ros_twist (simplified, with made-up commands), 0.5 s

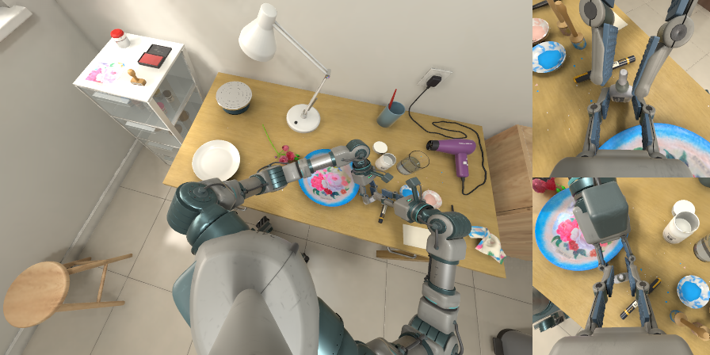R 537 -140 60, 28 58 -76, 91 -42 1, 24. L 539 -127 -6, -13 -73 -67, -98 17 0, 36. Base. Camera 102 36 738, 26 25 -93, 69 -72 0

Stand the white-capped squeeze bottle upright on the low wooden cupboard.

right_twist: {linear: {x: -0.012, y: -0.030, z: 0.058}, angular: {x: 0.00, y: 0.00, z: 0.00}}
right_gripper: {position: 0.024}
left_twist: {linear: {x: 0.001, y: 0.000, z: 0.013}, angular: {x: 0.00, y: 0.00, z: 0.00}}
left_gripper: {position: 0.032}
cmd_vel: {linear: {x: 0.000, y: 0.000}, angular: {z: 0.000}}
